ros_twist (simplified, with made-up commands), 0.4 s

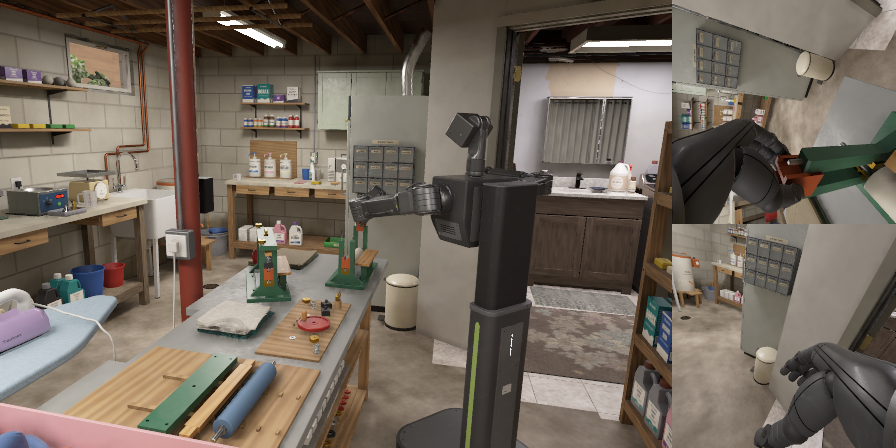R 574 -505 311, 36 31 -88, 74 -67 7, 64, tips 13 1 104, 18 77 106, 3 78 106, -10 78 102, -23 77 91. L 689 34 216, 39 39 -84, -68 73 2, 24, tips 13 -19 104, 18 -56 106, 3 -56 105, -10 -56 102, -23 -52 92. Base. Camera -1109 1300 667, 83 -52 -20, -52 -85 2

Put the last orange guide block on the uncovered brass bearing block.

right_twist: {linear: {x: 0.000, y: 0.000, z: 0.000}, angular: {x: 0.00, y: 0.00, z: 0.00}}
right_gripper: {position: 0.064}
right_thumb: {thumb_x: 0.000, thumb_y: 0.000, thumb_z: 0.000}
right_index: {index_x: 0.000, index_y: 0.000, index_z: 0.000}
right_middle: {middle_x: 0.000, middle_y: 0.000, middle_z: 0.000}
right_ring: {ring_x: 0.000, ring_y: 0.000, ring_z: 0.000}
right_little: {little_x: 0.000, little_y: 0.000, little_z: 0.000}
left_twist: {linear: {x: -0.001, y: -0.003, z: -0.018}, angular: {x: 0.46, y: -0.51, z: 0.00}}
left_gripper: {position: 0.008}
left_thumb: {thumb_x: 0.000, thumb_y: 0.000, thumb_z: 0.000}
left_index: {index_x: 0.000, index_y: 0.000, index_z: 0.000}
left_middle: {middle_x: 0.000, middle_y: 0.000, middle_z: 0.000}
left_ring: {ring_x: 0.001, ring_y: -0.003, ring_z: 0.002}
left_little: {little_x: 0.000, little_y: 0.000, little_z: 0.000}
cmd_vel: {linear: {x: 0.000, y: 0.000}, angular: {z: 0.000}}
